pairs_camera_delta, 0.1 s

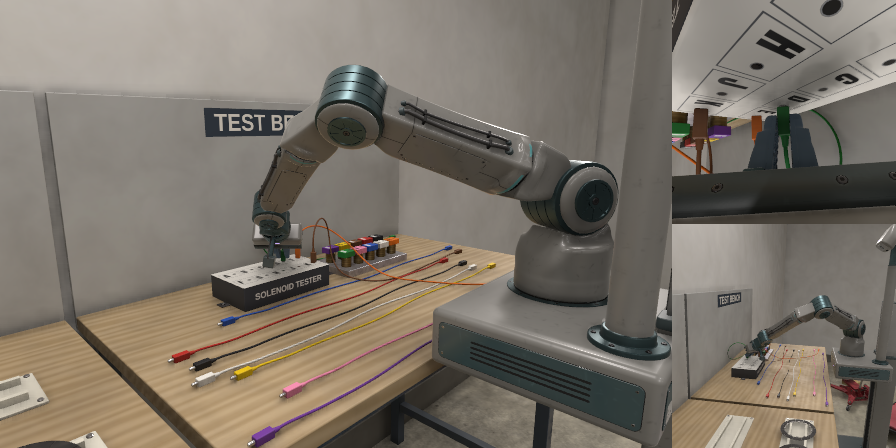R -134 73 1147, 1 47 88, -100 0 1, 11. Base. Camera 377, -1 -98 -20

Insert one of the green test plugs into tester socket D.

position x=+0 y=+13 z=+3 rotation rx=-0.4 ry=+0.1 rz=-0.1 grip=-11 | base forward=+0 left=+0 turn_left=+0.0
